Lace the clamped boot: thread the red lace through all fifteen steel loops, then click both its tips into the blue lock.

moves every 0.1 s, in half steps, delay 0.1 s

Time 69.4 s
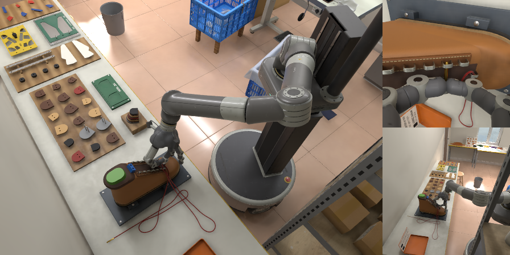C555 R479749378479588458568544559000t500489657i530605672m500508659r470604671e584659384

R493504512503484515500e507522493
R495504511508496519500
R496502505508508519500
R499500503505508511500
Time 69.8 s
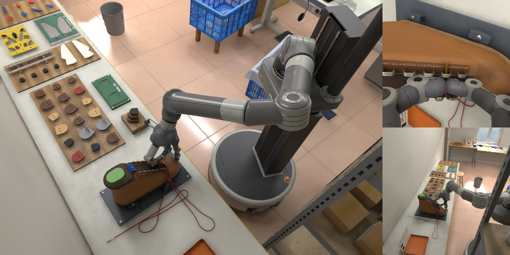C555 R477750380475587457558549566000t500489657i530605672m500508659r470604671e587663382

hold
Ri500501499m500498499r500501500
R498500501499502503500i500502499m500497499
Ri500501499
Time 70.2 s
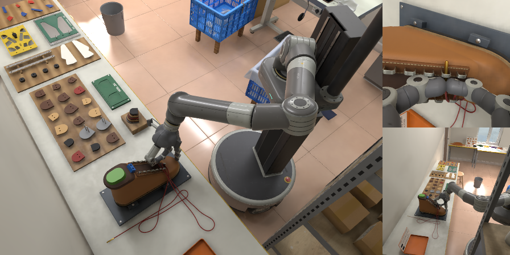C555 R477750381468587461557550565000t500488658i530605672m500508659r470606670e591665381

Rr500499501
hold
Rt500500499i500505497m500499499r500503498
R498502501t500497500i500512492m500503500r500506496
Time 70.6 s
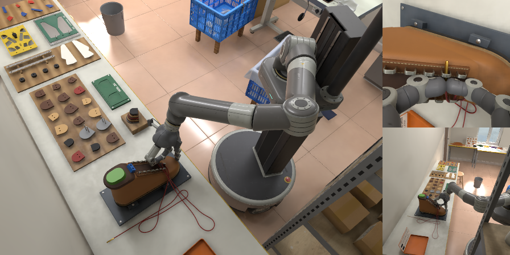C555 R477750381467586461557551565000t500488658i530605671m500508660r470607670e591665381

Rt500495500i500518487m500506500r500513490
Rt500495501m500507501r500515488
Rt500495501
Rt500496501
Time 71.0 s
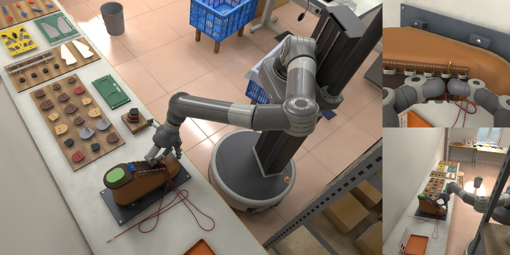C555 R477750381467586461557551565002t500486657i530619661m500511659r470616664e591665381

Rm500503501
R499500503t500497501
R503494508t500498501
R505488511497504499500
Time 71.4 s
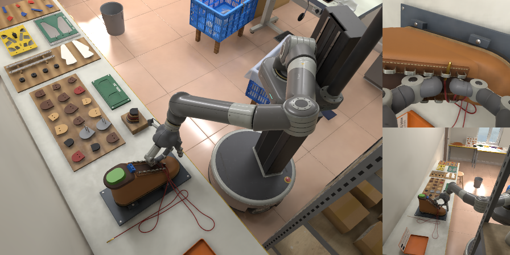C555 R477750381467586461557551565009t500482658i530624657m500514660r470624657e591665381

R500488519490512499500
R495494525486518500500t500501500m500499500
R489498527486520500500t500502500
R487498523486518500500
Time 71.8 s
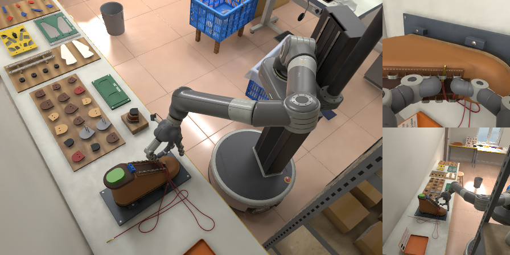C555 R476748385463583458563555555011t500482658i530624657m500516660r470624657e591662381

R493498514490512499500
hold
hold
hold
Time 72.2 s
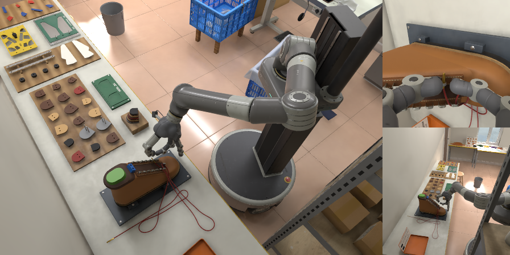C555 R475747388460581456567558547009t500483658i530624657m500515660r470624657e589660382

R494508494499496498500
R489514491498494497500
R487516492498496497500
R491512494
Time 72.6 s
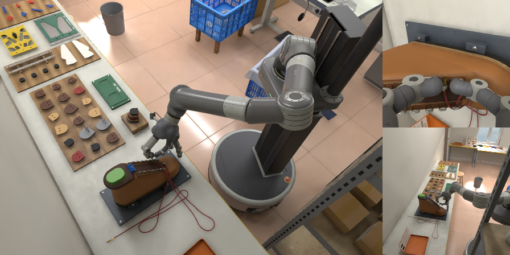C555 R473749386462581455566558548008t500483658i530624657m500515660r470624657e587661383

R494508494
R495508496
hold
R499504498
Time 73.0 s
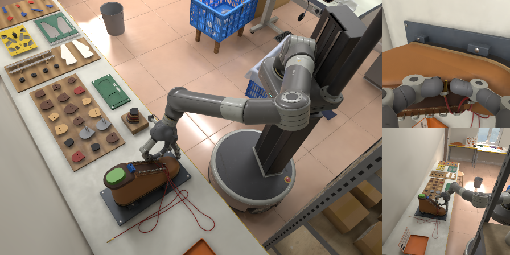C555 R472751385463581454566558548008t500484657i530624657m500515660r470624657e585662383

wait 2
Rt500503501m500495500
hold
Rt500503501m500495500
Rt500503501m500495500
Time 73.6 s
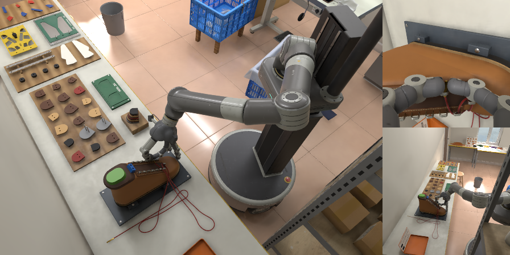C555 R472751385463581454566558548001t500486657i530624657m500511660r470624657e584662383

Rt500503501
Rt500503501
Rt500500499m500498498r500500501
Rt500500499i500494505m500496497r500496503
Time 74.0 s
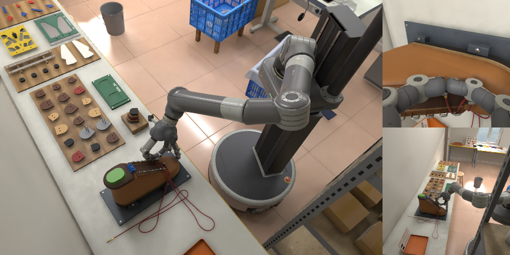C555 R472751385463581454566558548000t500488658i530624657m500509661r470624657e584662383

R498502501502498496500i500493506r500493506
R496498508504498495500t500502499i500492506m500496498r500493506e492502503
R490494514509500496500i500492506r500493506e496506501
R487494520513502498500i500492506r500492506e501512497
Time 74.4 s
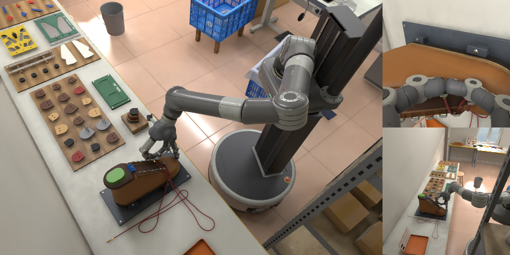C555 R472751386465582455567556549000t500488657i530618663m500508660r470619661e583662384

R485494522516506502500i500492505m500497499r500492506
R483496525519508507500i500493504r500493504
R487496520514506507500i500495503r500495503
R494498509r500496502
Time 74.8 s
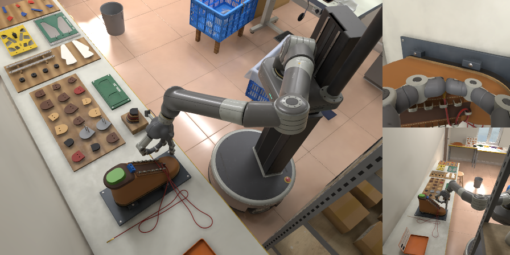C555 R468750392461586468568551553000t500488658i530607670m500507660r470609669e585666383

hold
hold
hold
R507500514496516493500t500503498i500498501r500498502
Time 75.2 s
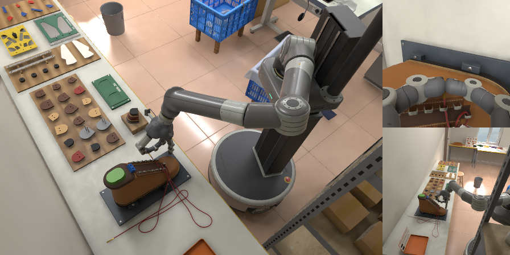C555 R467750392460586469568550553000t500488658i530606671m500507660r470606670e586667382

R514500529490532485500i500497502m500496498r500496502
R524500537486546478500i500496502r500495503
R538504535483556475500e508466504
R548510526483562475500i500497501m500496499r500498501
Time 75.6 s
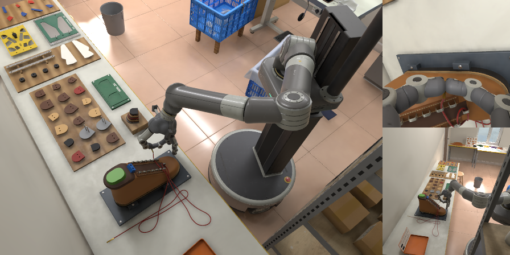C555 R470750398462588472582546533000t500488658i530603672m500507660r470603672e585662383

R554516517483564475500r500498501
R558518515483564475500
R560518515485564474500e524472501
R559516514485564474500
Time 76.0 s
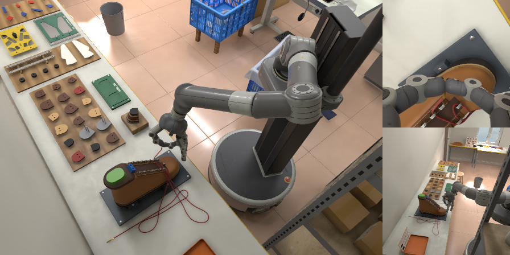C555 R484754403468592477594527478000t500487658i530600673m500507660r470601674e590654384

R553516508486564476500
R537514490486564476500
R517508467487566477500e506482506
R501504451491564479500e502490503
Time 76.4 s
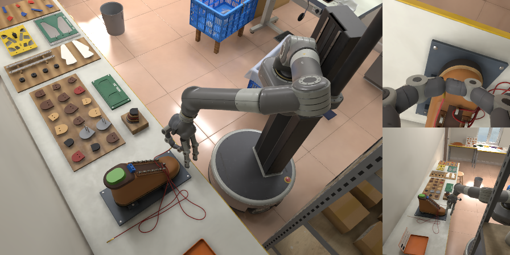C555 R494757402475595481574506433000t500487658i530600673m500507660r470600674e594647385

R497504445492560481500e489476512
R493504449492554484500e483478514
R495508460493544486500
R502516474496528491500
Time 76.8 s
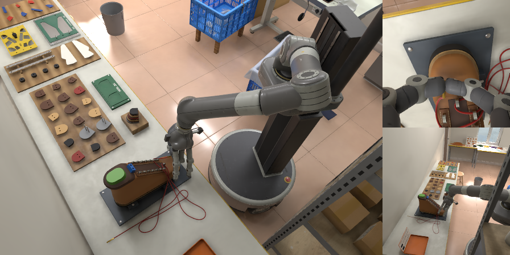C555 R493758392480597485539494408000t500487658i530600673m500507660r470600674e592643387

R509520489498512497500
R513520501
R512516504
hold
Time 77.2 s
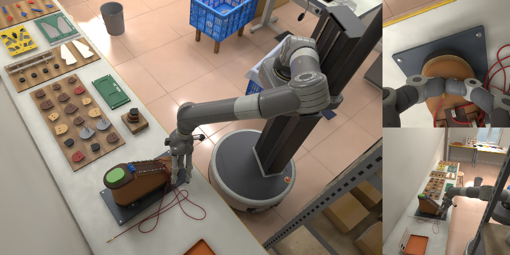C555 R495762389482597486530492405000t500487658i530600673m500507660r470600674e592645386

R503502501
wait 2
Rm500498499
Rt500501499m500499499
Rt500499500m500501500
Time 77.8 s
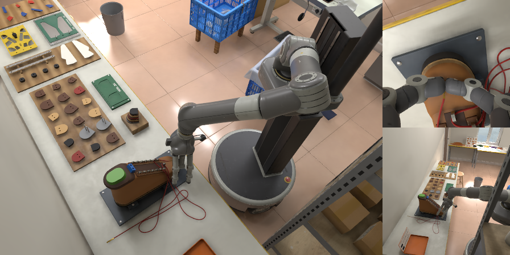C555 R496763390482597486530492405000t500487658i530600673m500507660r470600674e592645386

Rt500498500m500502500
Rt500496500m500503500
Rt500498500i500511494m500505500r500511494
Ri500517489r500516490
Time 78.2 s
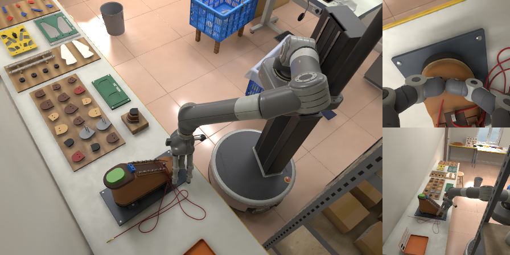C555 R496763390482597486530492405000t500486658i530600673m500509660r470600674e592645386

Ri500518488r500516489
Ri500514490r500514490
Ri500509493r500510492
Ri500505496
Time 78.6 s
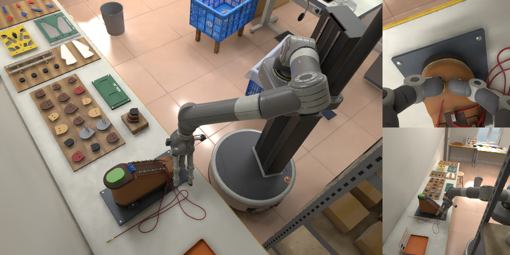C555 R496763390482597486530492405005t500485658i530617663m500513660r470616664e592645386

R492498498
R482494495
R477494494
R478494495
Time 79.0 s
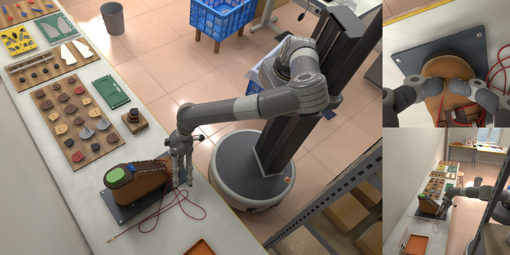C555 R494762389482597486530492405005t500485658i530624657m500513660r470624658e591645386

R478494495r500501499
R480494494
R485498495
R493504497
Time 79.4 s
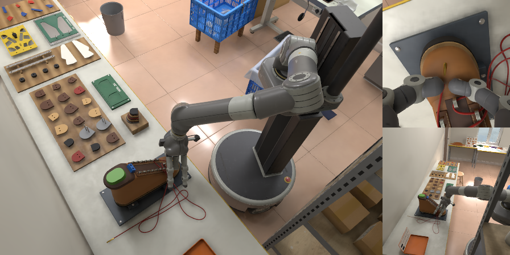C555 R489761388482597486530492405005t500485658i530624657m500513660r470624657e587646387

hold
hold
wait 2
R501498502
R503496501t500499501m500501501
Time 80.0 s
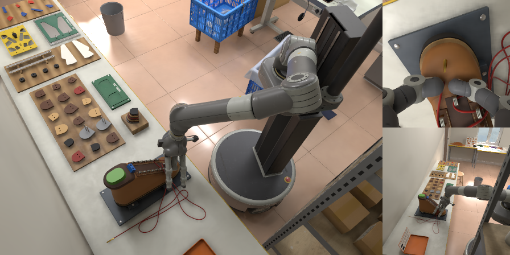C555 R488761387482597486530492405005t500485658i530624657m500513660r470625657e587646387

R504498502m500501500
R506500501
R503502501
R500504500
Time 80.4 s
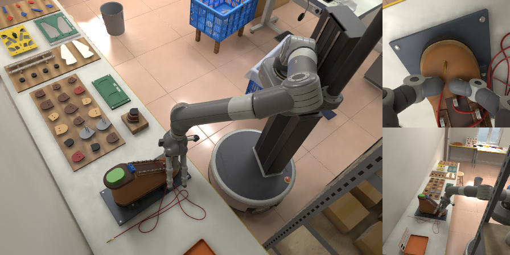C555 R489761387482597486530492405006t500484658i530624657m500514660r470625657e587646387

R498504501t500500499
hold
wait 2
Rt500504501m500496501
hold
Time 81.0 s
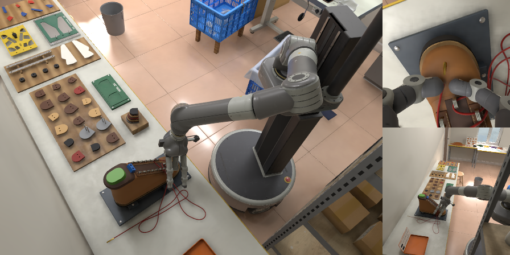C555 R489762387482597486530492405006t500484657i530624657m500514660r470625657e587646387

Rt500504500m500495500
Rt500504500m500495500
Rt500504500m500495500
Rm500495500
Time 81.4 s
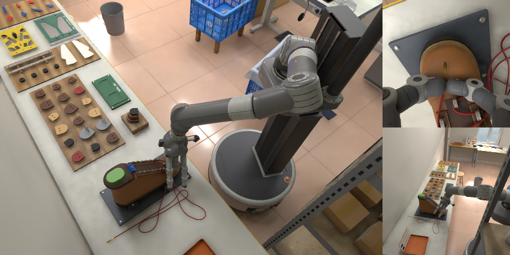C555 R489761388482597486530492405000t500488658i530624657m500509660r470625657e587646387

Rt500500499m500498499
Rt500502498i500495504m500495497r500495505
Rt500503498i500493506r500493506
Ri500492506r500493506
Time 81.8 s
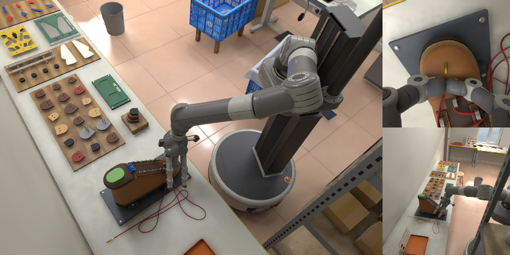C555 R489761387482597486530492405000t500488658i530623658m500508660r470624657e587646387

Ri500492506r500493505
Ri500492506
R500492507i500493505r500501500
R499472517498504501500i500492505r500503498e508484504
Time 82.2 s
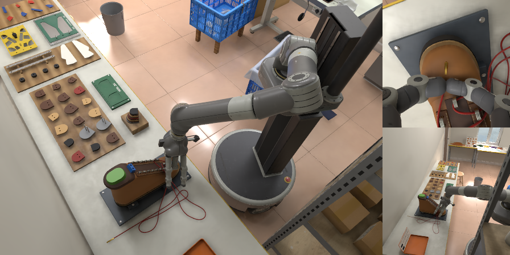C555 R489761387482597486530492405000t500489658i530614666m500508660r470611668e587646387

R491454537493510504500e500472512
R477450563489518505500e485460522
R462446587486526507500e472454533
R454438605482530509500e465448542
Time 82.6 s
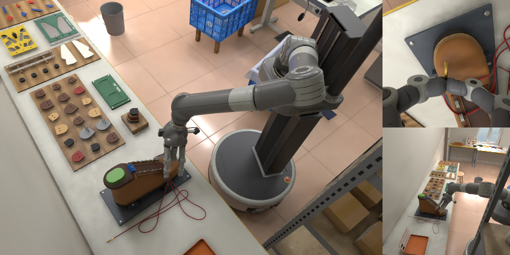C555 R487753395478596483523488403000t500489658i530606670m500508661r470614666e587640390

R453430615479532509500e460446548
R453428617479534509500e456448553
R451430618481534510500e458452556
R450430617481534510500e460454560
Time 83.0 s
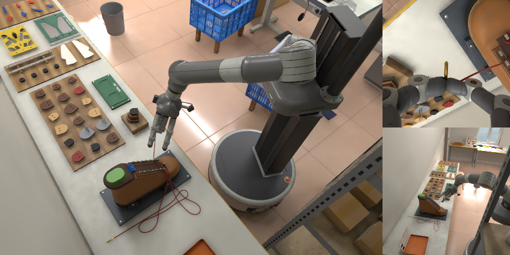C555 R476738420466591475500474403000t500489658i530606670m500508661r470614666e578628400

R453430610481534510500e462460559
R455436599481534510500e467466555
R466462546478534510500e485476536
R484500465472530509500e510492501
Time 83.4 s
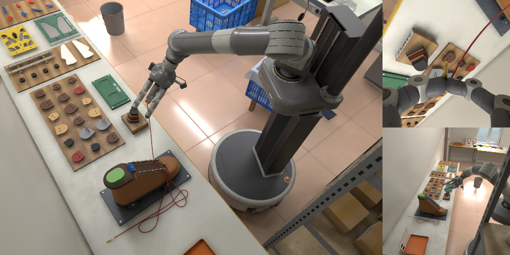C555 R466725441454585472481461410000t500489658i530606670m500508661r470614666e570619413

R498528398472528509500e530506473
R505542370472528509500e539514457
R509546365471526507500e541524449
R511548364471526507500e540536445
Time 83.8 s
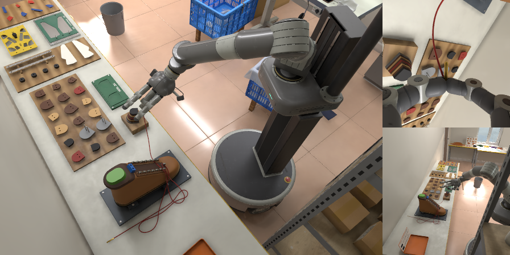C555 R462726427441574467463439429000t500489658i530606670m500508661r470614666e574619410

R511548364471526507500e544544443
R512544370474524508500e545550441
R517538388480516506500e546548446
R529532409488510503500
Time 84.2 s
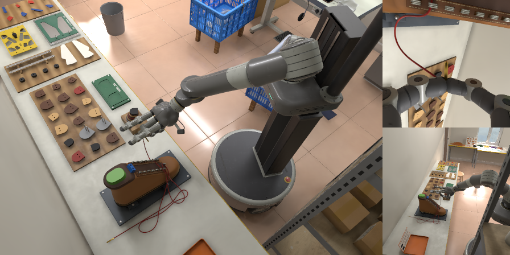C555 R464736399431564465454425452000t500489658i530606670m500508661r470614666e583628399

R535524429495504503500
R534520446
R526520459
R518520469
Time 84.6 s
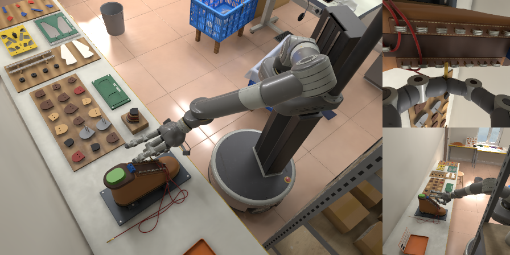C555 R471741383428560465454421459000t500489658i530606670m500508661r470614666e592634391

R511516481e511520488
Re507510493
hold
hold
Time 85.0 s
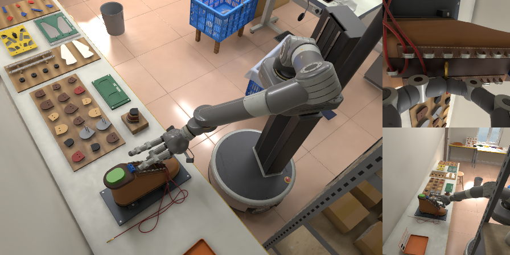C555 R473744378428560465454421459000t500489658i530606670m500508661r470614666e596637389

hold
hold
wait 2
R501502494
R501506487499502498500
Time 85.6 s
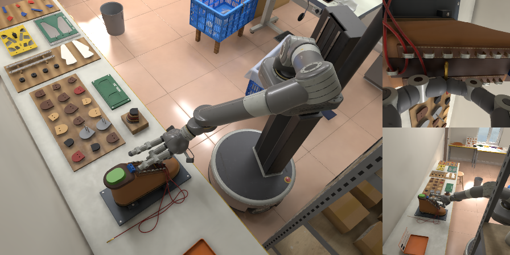C555 R473744378428560465454421459000t500489658i530606670m500508661r470614666e595637389

R505506482502502496500
R506502487506502494500
R509498489508502494500
R509498489509500499500
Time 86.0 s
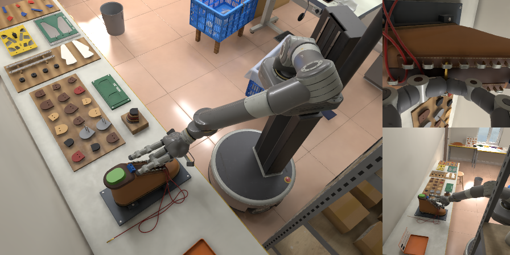C555 R474745375430563468451424458000t500489658i530607670m500508661r470614666e596636389

R509500485508494504500
R507500488504490507500
R503500493496482505500e497518492
R501500497489478502500
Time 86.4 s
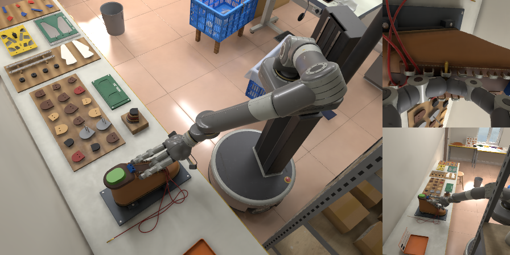C555 R476745373429563468455425452000t500489658i530606670m500508661r470614666e599637388

R502502499491484501500
hold
R502500499
Rt500502499i500502499m500496498r500501499
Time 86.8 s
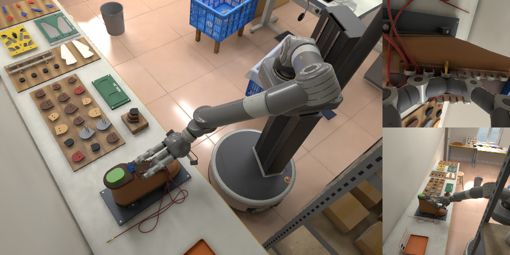C555 R476745372433560457461422451000t500489658i530606670m500508661r470614666e596638388

hold
Rt500500499i500506496m500498498r500504497
Rt500497499i500512492m500503499r500509492
Rt500495500i500516488m500506500r500508493
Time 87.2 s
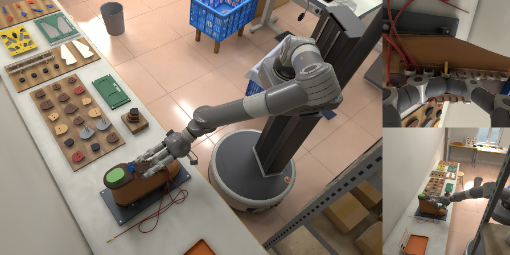C555 R476745372433560457461422452000t500488658i530610668m500508660r470614666e595638388

Rt500495500m500507500r500505496
Rt500495501
Rm500504501r500505496
Rt500497500m500503501r500505496
